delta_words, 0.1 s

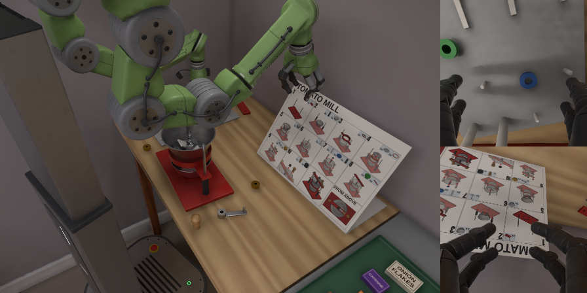R 242 491 832, 21 95 22, -72 0 69, 43, tips 19 -29 146, 18 30 146, -18 30 146, -18 -30 146. L -92 733 1174, 0 100 0, -28 0 96, 126, tips 19 75 147, 18 -73 147, -18 -74 146, -18 74 146. Base. Camera 794, 0 65 76, 100 0 0

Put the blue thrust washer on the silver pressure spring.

R right 0 tipaway 0t500499500i500500500m500500500r500499500 L right 6 down 3 away 17 tipaway 0 close 17t500487500i500511500m500511500r500489500 B500500500
